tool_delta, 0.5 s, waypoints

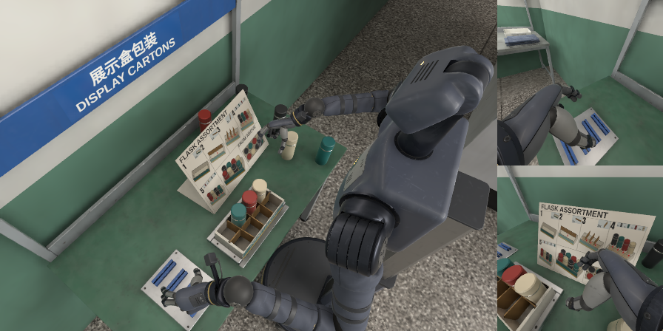R 125 1012 726, -25 79 -55, -90 2 44, 68, tips 15 5 125, 24 88 125, 6 88 125, -10 40 66, -22 40 58. L -154 972 213, -37 76 53, 82 0 58, 86, tips 15 3 124, 24 -97 126, 7 -97 125, -10 -40 66, -22 -39 60. Base. Camera 2024, 3 85 53, 100 -4 0

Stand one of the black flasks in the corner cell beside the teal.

R339540390471489540501t500500500i500500500m500499500r500500500l501499501 L500500500500500500499t500500500i500500500m500500500r500500500l500500500 B500500500
